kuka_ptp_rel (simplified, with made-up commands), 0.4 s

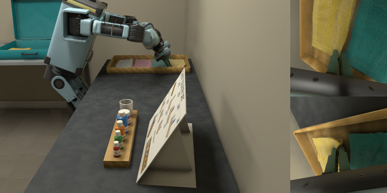R joints 106 11 -107 82 -128 68 0, 610 -33 36, 52 -6 -85, -85 9 -52, 5. L joints 95 34 -89 90 47 -61 -29, 630 156 38, 53 -7 -85, -84 8 -53, 5. Torso joints 432. Base. Camera 391 -1906 624, 2 92 -40, 100 -3 -2

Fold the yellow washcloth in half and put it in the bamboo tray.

R: PTP_REL {A1 0.41, A2 0.31, A3 0.23, A4 1.13, A5 0.23, A6 0.75, A7 0.28}
R: GRIP(15.3)
L: PTP_REL {A1 0.25, A2 0.47, A3 0.15, A4 1.14, A5 0.20, A6 -0.71, A7 0.26}
L: GRIP(15.4)
